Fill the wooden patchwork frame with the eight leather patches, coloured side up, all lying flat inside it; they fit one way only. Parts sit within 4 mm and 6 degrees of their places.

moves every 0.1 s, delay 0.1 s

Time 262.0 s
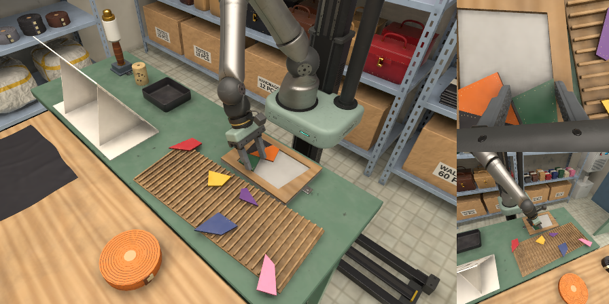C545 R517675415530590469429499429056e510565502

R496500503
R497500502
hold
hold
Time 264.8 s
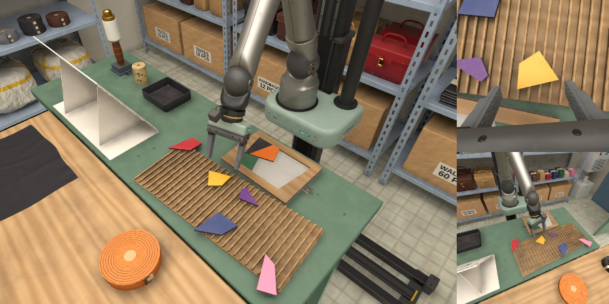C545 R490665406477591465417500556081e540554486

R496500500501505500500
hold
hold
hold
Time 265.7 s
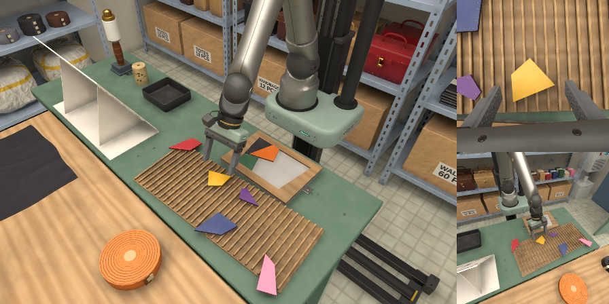C545 R488670404475591468421500562081e537557480

R497516496
R499509499
R500504500
hold
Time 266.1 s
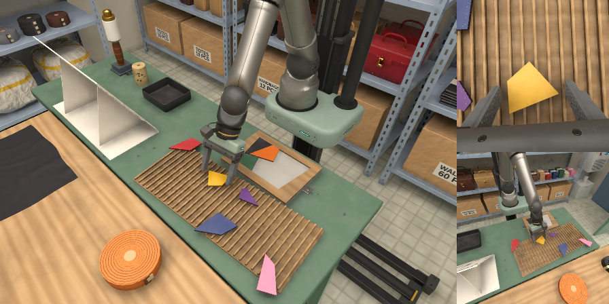C545 R487676403475591468421500562081e535559477

hold
hold
R500500500500500500482
hold
hold
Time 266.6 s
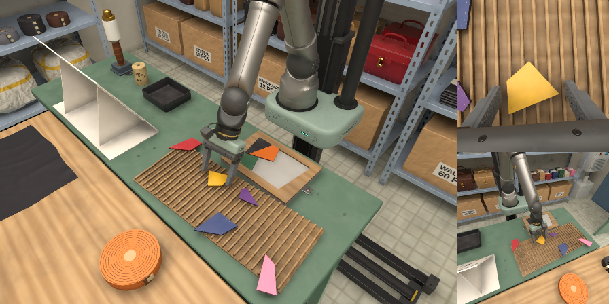C545 R487676403475591468421500562068e535559476

hold
hold
R500500500500500500496
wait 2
R500495500
R501491500
R506487502500502500500
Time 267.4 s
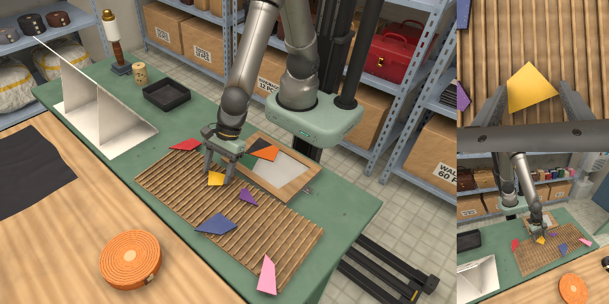C545 R487675402475591468421500562066e535558477

R514486504500504500500
R530489509500507501500
R544495514500510500500
R554497517500512500500
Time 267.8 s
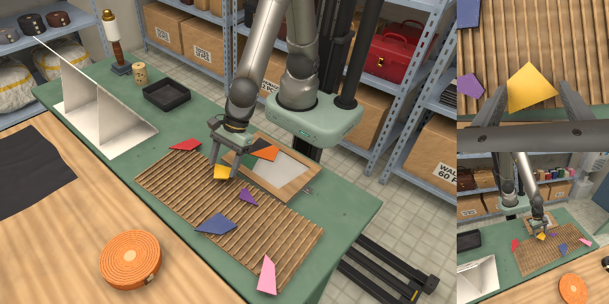C545 R494670405472591469425500567066e543555480

R557499518501513500500
R558501518500513500500
R557504518500514500500
R553505517500513499500
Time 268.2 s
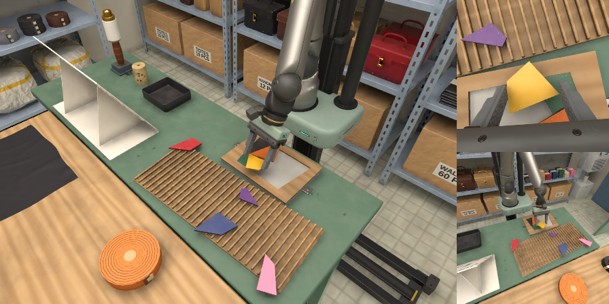C545 R522669414466591475441500581066e560551489

R546505514500511499500
R530505510501507499500
R515504504501504500500
R506502502
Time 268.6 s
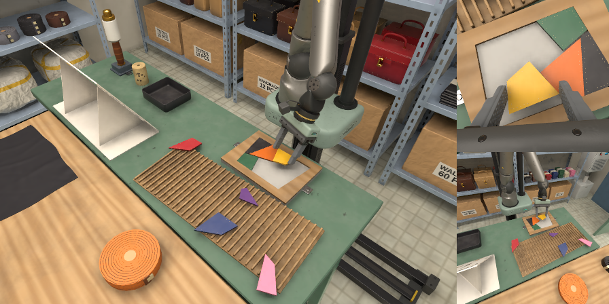C545 R539671419463591481453500588066e563550490

hold
hold
hold
R500503504500500499500
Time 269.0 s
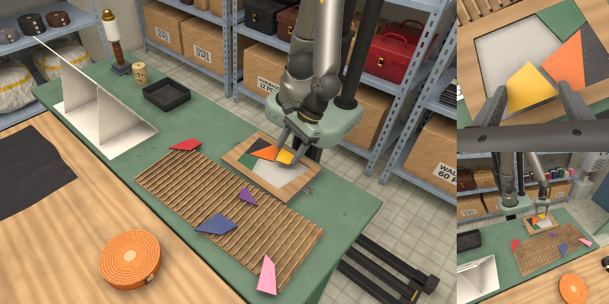C545 R539672419463591481454500589066e563550490

R499506508
R498507508
R499507505
R499506502
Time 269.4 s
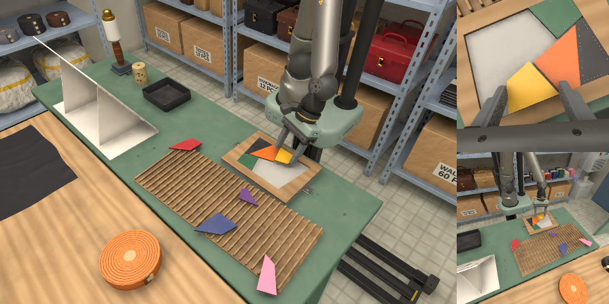C545 R539674422464591481454500589066e563550490

R500504501
R500502501
hold
R500501501
hold
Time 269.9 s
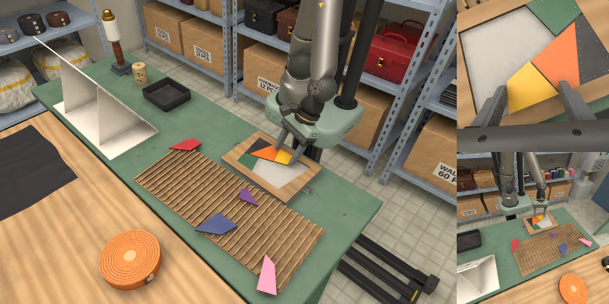C545 R539676423464591481454500589066e563550489

R500501501
hold
hold
R500501501499500500510
R500501501499500500506
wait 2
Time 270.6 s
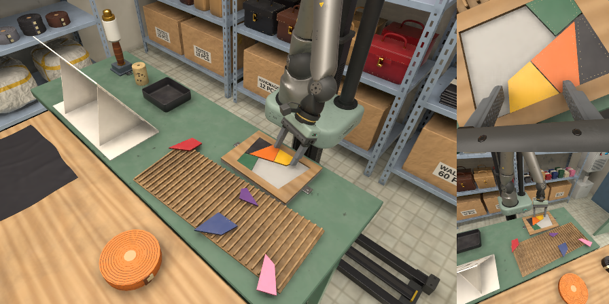C545 R539675423463591481454500589076e563550489

R500501500
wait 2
R500494500
R499487499
R496480495
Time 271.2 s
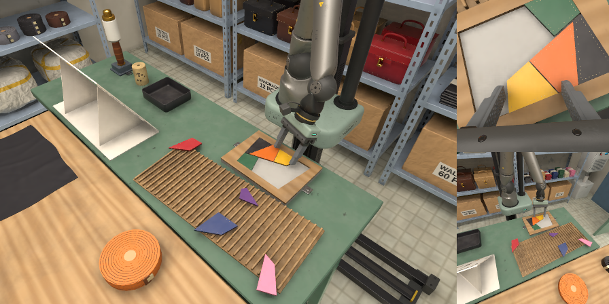C545 R539674423464591481454500589072e563550492

R491478487
R480483474500499500500
R470491462500498501500
R464497454e487508464
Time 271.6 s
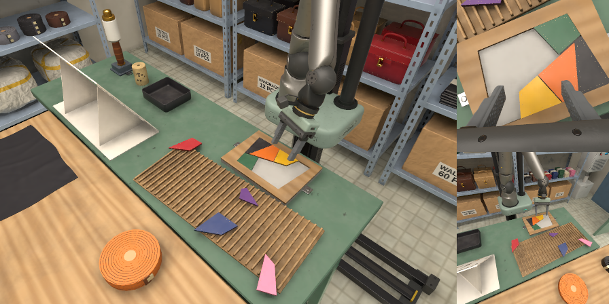C545 R532666415464591480453500588072e561550489

R462499451499498501503
R460500450499498501500
R461500450499498502500
R461500449499498502500
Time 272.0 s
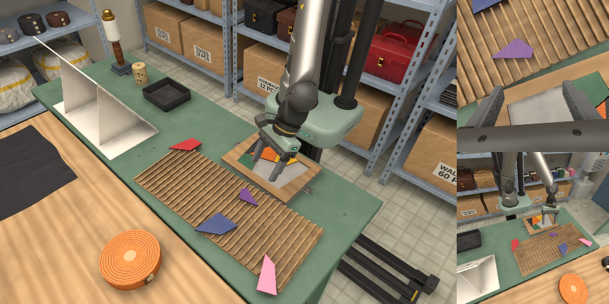C545 R518665396463591479451500587075e555555476

R462500450499498501500
R465500454498498501500
R470500460
R480500474499499501500
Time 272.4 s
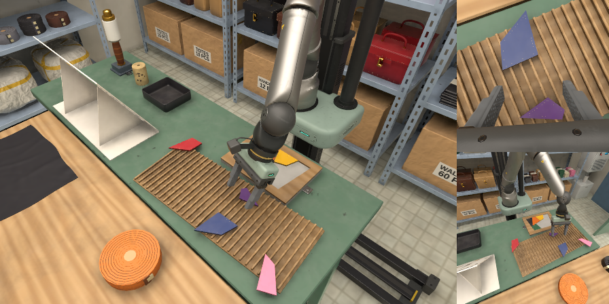C545 R501665374462590477449500586075e546564460

R490500487
R497499495499499501500
R499500497
hold
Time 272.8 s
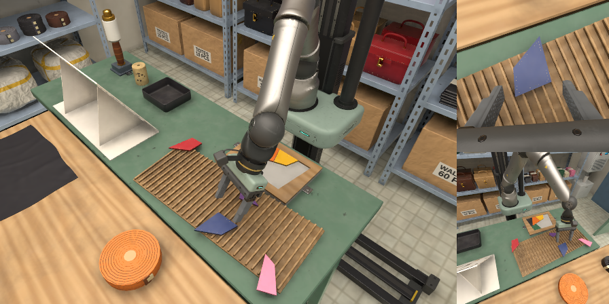C545 R495665367462589476447500585075e543568455

hold
hold
R497508498
R494516497
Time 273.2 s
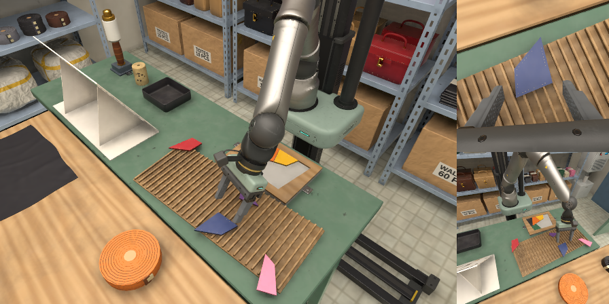C545 R495666366462589476447500585075e543569454

R492520496
R493519496
R495516497
R498510499
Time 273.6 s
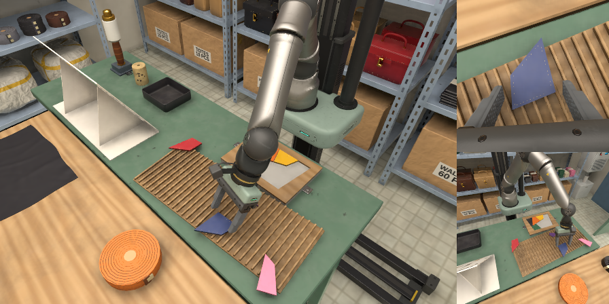C545 R492675365462589476448500585075e541573449

hold
R500501500
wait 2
R500500500500500500483
hold
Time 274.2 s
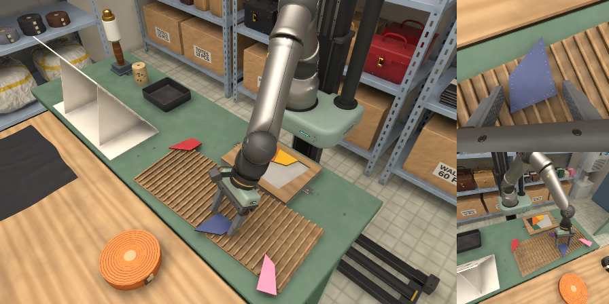C545 R492676364462589476447500585075e540573449

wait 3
R500500500500500500496
hold
hold
R500496500
R501491500500499500500
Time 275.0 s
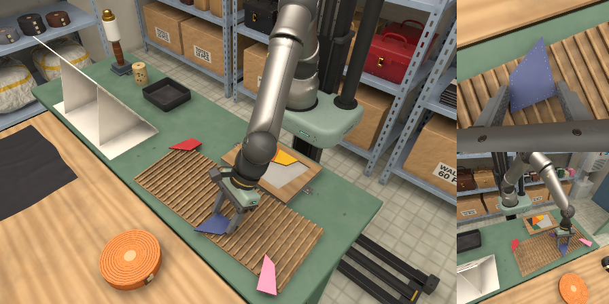C545 R492676364462589476447500585061e540573449

R503487502500495500500
R505486505500488500500
R510489511500475500500
R515494516500464500500
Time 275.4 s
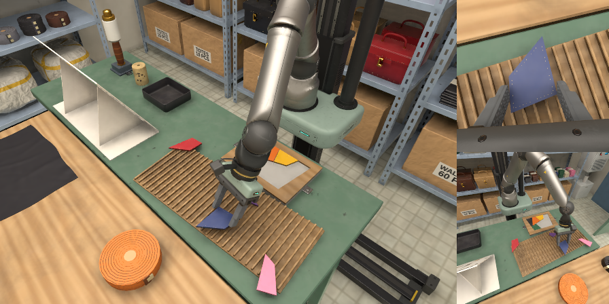C545 R494670367467589469431500572061e538568457

R517497518500460499500
R517499517500460499500
R517500517500460499500e453504538
R518500517500459499500e448511538
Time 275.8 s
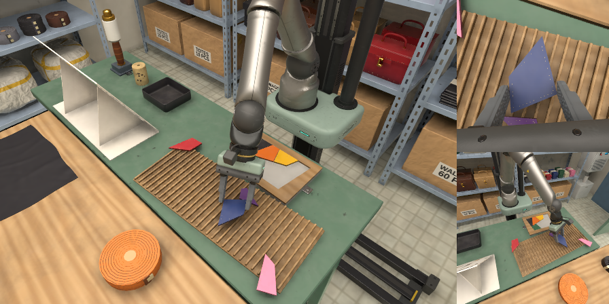C545 R501669374488589457404500527061e528565469

R517500518500458499500e447518536
R519499519499455499500e446527533
R521499520499452499500e447534528
R521499521500450499500
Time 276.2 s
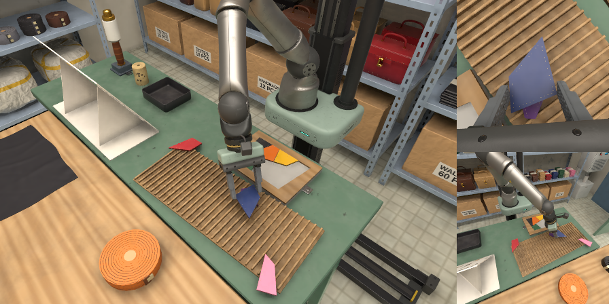C545 R509669382517589459408500461061e506572484

R521500521500450499500
R521501521500450499500
R521501521500450500500
R521502521500451500500
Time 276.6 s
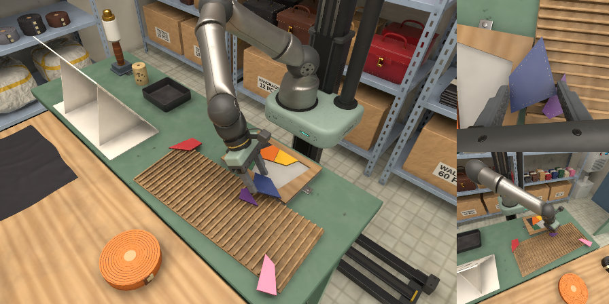C545 R520669393543589486469499405061e487591487

R521503521501452500500
R519505519501455500500
R517505516501462500500e498517479
R511504511501476500500
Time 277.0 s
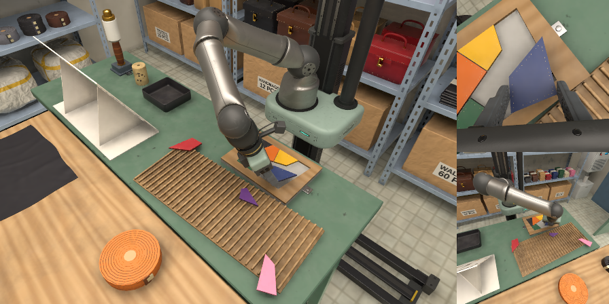C545 R528671401542589516535500406061e484599478

R505503505500488500500
R502502502500495500500
hold
hold
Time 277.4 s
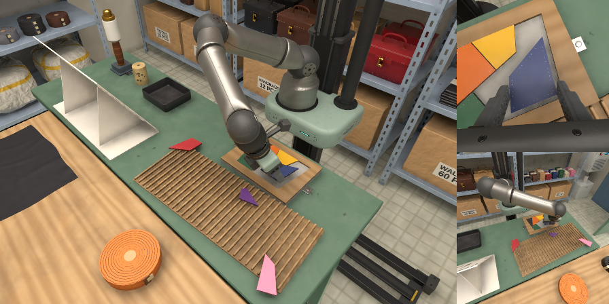C545 R530671402540589521546500411061e484601476

hold
R500503497
R500505493
R500507493
R499507496
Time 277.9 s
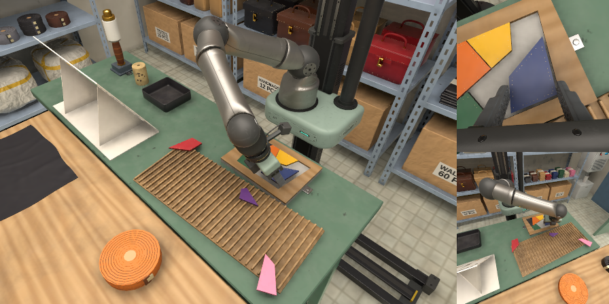C545 R530673401540589521546500411061e485602475

R499506498
R500504499
R500502499
R500501499
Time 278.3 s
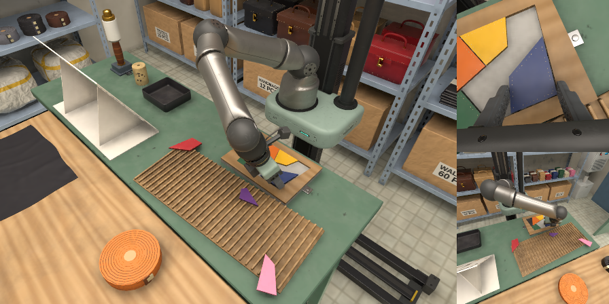C545 R529675400540589521546500411061e484603473

R500501498
R500500498
hold
hold
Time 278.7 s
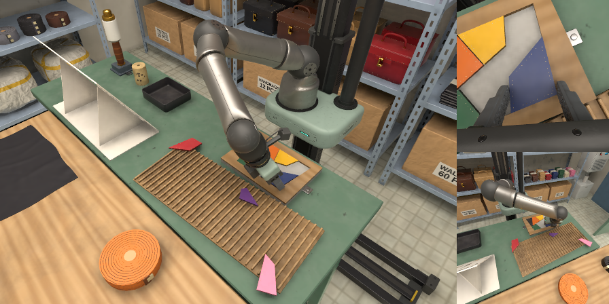C545 R529675399540589521546500411061e485603473

hold
R500500500500500499510
R500500500500500499505
R500500500500500500500
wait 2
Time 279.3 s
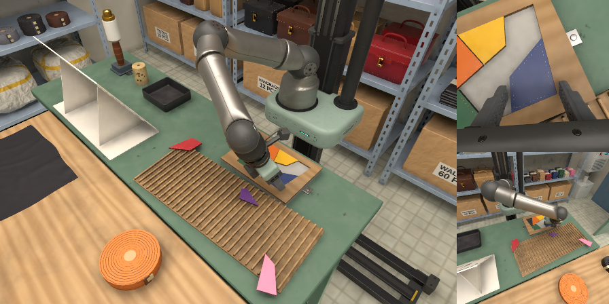C545 R529675399541589521546500411066e484604473

hold
R500493500
R499486499500501500500
R498481494500505500500
R498478486500511500500
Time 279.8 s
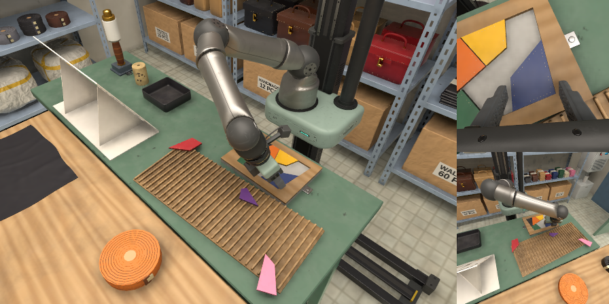C545 R529671399541589520544500410066e486601473

R496483472500522500500
R493491458500533500497e505497492
R491497449500540499500
R491500445500544499500
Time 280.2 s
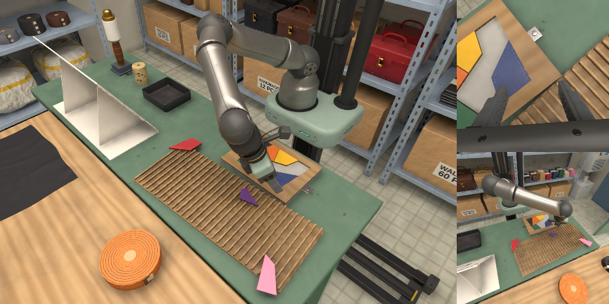C545 R527665387545589507514500401063e488599471

R490500443500545500500
R490500443499545500497
R491500443499545500500
R490500443499546500500
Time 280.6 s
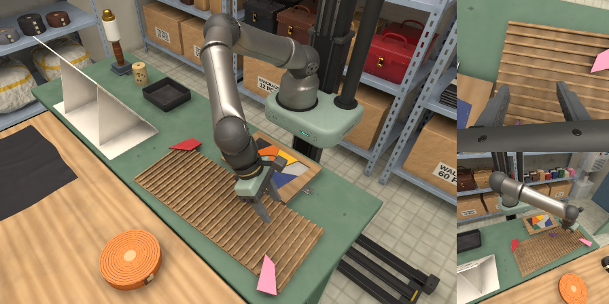C545 R523665362540589477449501414060e494595464

R490501443499546501500
R490501444499545501497e540494464
R492500448499541501500
R492500456499535501500
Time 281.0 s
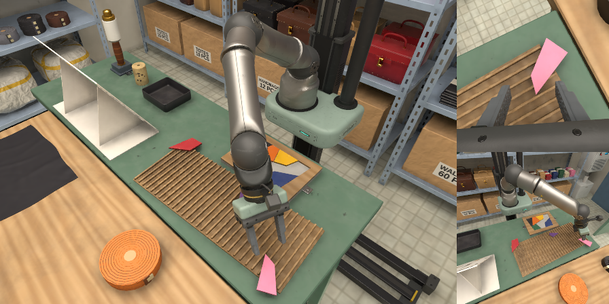C545 R519665337516589457406501466057e509591450

R495499471499523501500
R498500485499512501500
R498501494500506500500
R500501497500502500500
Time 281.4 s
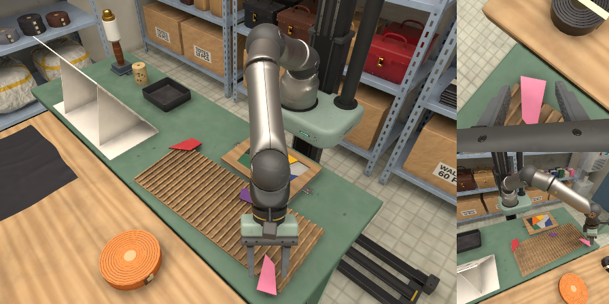C545 R517665323498588453400500504057e522594439

hold
hold
hold
R500508497
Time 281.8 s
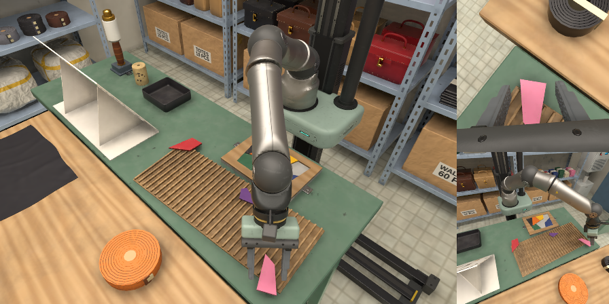C545 R517665323498588453400500505057e522594439

R500515493
R500520491
R500520491
R500516494
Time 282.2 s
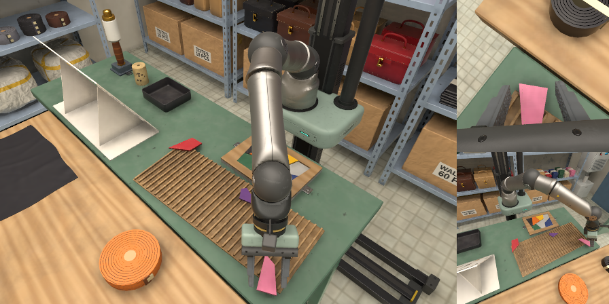C545 R517672320498588453400500505057e523600435

R500509498
R500504500
hold
R500500500
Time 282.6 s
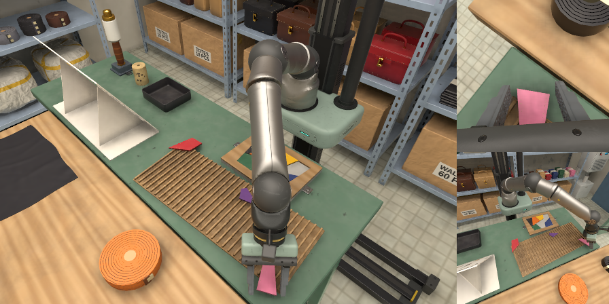C545 R517676319498588453400500505057e523601434

hold
R500500500500500500482
hold
hold
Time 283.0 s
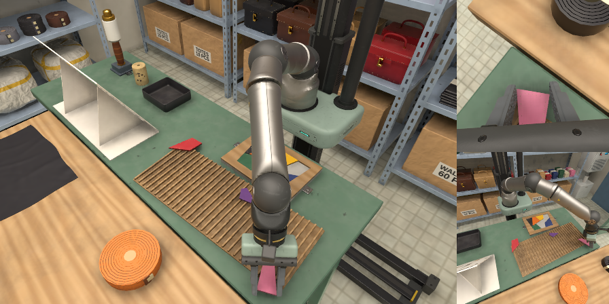C545 R517676319498588453400500505042e523601434

hold
R500500500500500500497
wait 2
R500496500
R500491501500501500500
R500487507500504500500
R501486517500508500500
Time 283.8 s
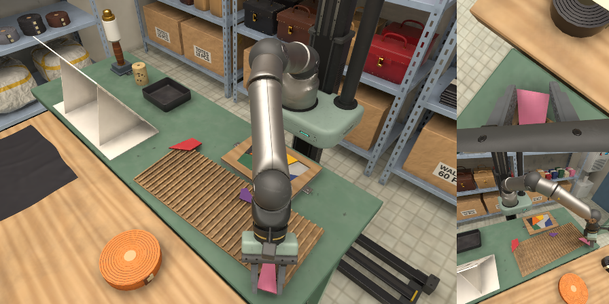C545 R517672320497588453400500507041e523598435

R502488536500518500500
R502494554500527500500
R502497565501533500500
R501499570501536500500
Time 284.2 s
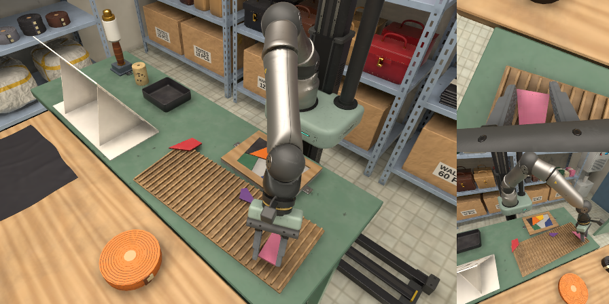C545 R517669338483588456407500537042e530582444

R501499572500537500500
R501500572501537500500e537471527
R501501572502537500500e529478525
R502501572501537500500e525482525
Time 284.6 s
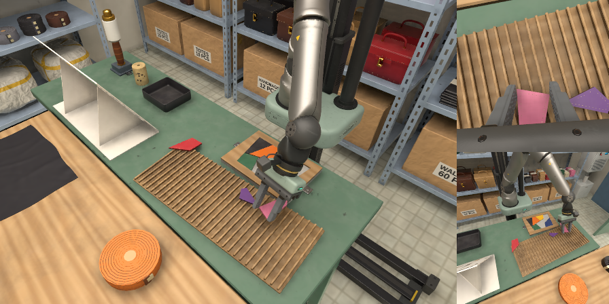C545 R518669370463588472441501581042e549565457

R502501571501537501500e519485524
R502502570501537501500
R502503565501534500500
R502504556501529500500
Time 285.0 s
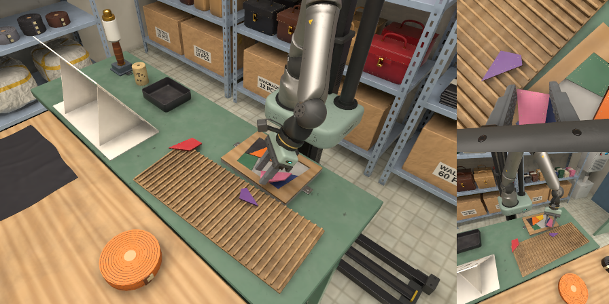C545 R518670404453588498499501600041e559557470

R501504536501519500500
R501503518501510500500
R500502507
R500501503501501500500
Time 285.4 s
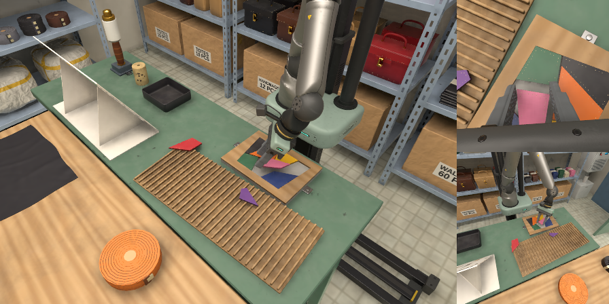C545 R519671415453588508518501598041e560556473

hold
hold
hold
R499503503
R497505506
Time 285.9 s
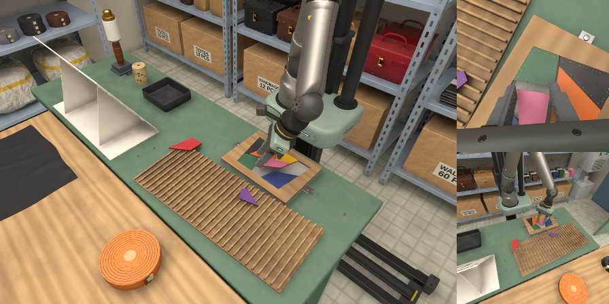C545 R519671415453588508518500598041e560556473

R496507506
R497507504
R499506502
R500505501
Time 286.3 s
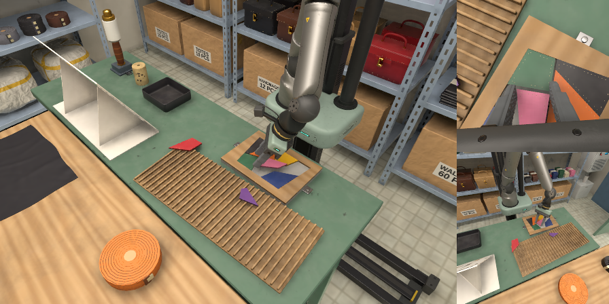C545 R517674417453588508518500598041e559556472

R500503501
hold
R499500502
R499500502
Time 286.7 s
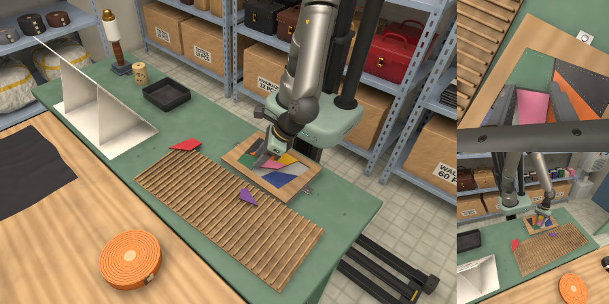C545 R517675418453588508518500598041e559556471

hold
hold
R500500500500500499500
hold
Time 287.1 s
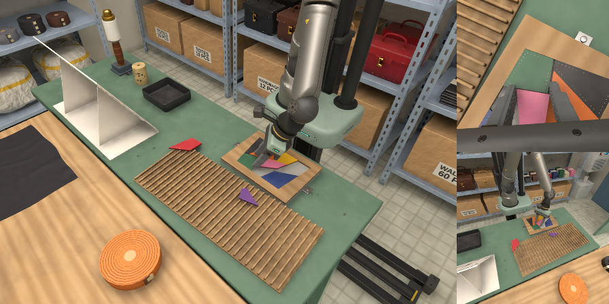C545 R517675418454588508518500598041e559556472

hold
hold
R500500500500500500505
hold
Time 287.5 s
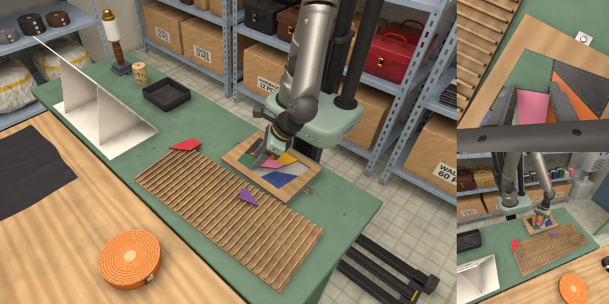C545 R517675418454589508518500598042e559556472

hold
hold
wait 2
R500493500
R500486499500501500500
